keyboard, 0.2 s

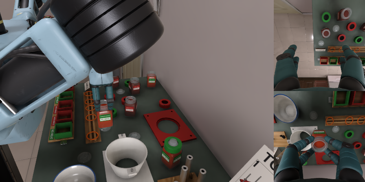R -96 346 511, 1 100 0, -22 0 97, 23, tips 19 -19 130, 19 20 130, -19 20 130, -19 -20 130. L -157 302 988, 0 100 0, 25 0 -97, 112, tips 19 66 131, 19 -66 131, -19 -66 131, -19 66 131. Base. Camera 538, 1 51 86, 100 -2 0

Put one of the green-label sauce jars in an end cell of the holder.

R> a5 f4 w1 x15
